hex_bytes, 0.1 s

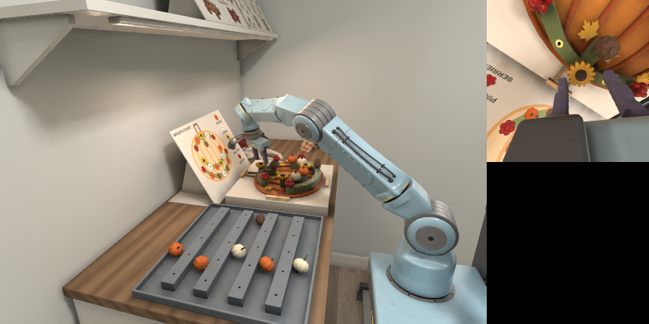R 42 391 1144, 18 98 11, 53 0 -84, 49. Base. Camera 1363, -1 34 94, 100 4 0

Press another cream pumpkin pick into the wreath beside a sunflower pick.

74789679F84F7806A950F800800800
